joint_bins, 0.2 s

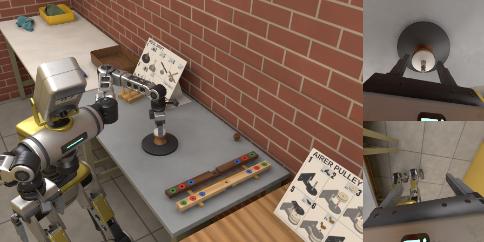R joints -9 122 34 115 -51 95 -140, 322 -297 285, 0 0 -100, 0 -100 0, 110. L joints 86 139 -88 137 91 -87 43, 129 465 86, 0 1 -100, 71 -71 -1, 70. Torso joints 357. Base. Camera 1026 -633 1093, -48 68 -56, 81 58 1

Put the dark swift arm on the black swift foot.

128 128 128 128 128 128 128 255 128 126 150 127 144 113 130 153 128 128 128 128
